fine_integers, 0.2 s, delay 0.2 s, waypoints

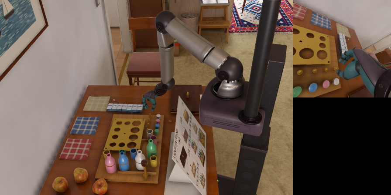R 496 -105 101, 2 5 -100, 97 -25 1, 26, tips 15 26 125, 24 67 125, 6 67 125, -10 40 67, -21 39 59. Base. Camera -72 1106 1200, 34 -72 -61, -92 -38 -7
49606,-10537,10060,-24641,-19041,-809,2613,1496,2581,12471,2360,6694,12493,598,6695,12494,-1004,4024,6658,-2108,3885,5944,0,0,0

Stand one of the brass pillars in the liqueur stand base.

49804,-10604,7095,-25437,-18443,-23,2633,1513,2642,12505,2360,6712,12497,597,6712,12500,-1019,4044,6594,-2158,3854,5996,-26,2,1
